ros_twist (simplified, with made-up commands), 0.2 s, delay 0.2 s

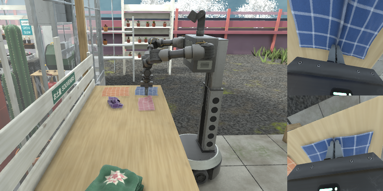R 462 -275 814, 0 0 -100, -99 11 -1, 3. L 486 -52 813, 0 0 -100, -99 10 0, 2. Base. Camera 604 1750 1486, -5 -93 -36, -100 5 0

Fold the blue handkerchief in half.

right_twist: {linear: {x: 0.012, y: -0.002, z: 0.122}, angular: {x: 0.00, y: 0.00, z: 0.02}}
right_gripper: {position: 0.000}
left_twist: {linear: {x: 0.008, y: 0.001, z: 0.125}, angular: {x: 0.02, y: 0.00, z: 0.02}}
left_gripper: {position: 0.000}
cmd_vel: {linear: {x: 0.000, y: 0.000}, angular: {z: 0.00}}
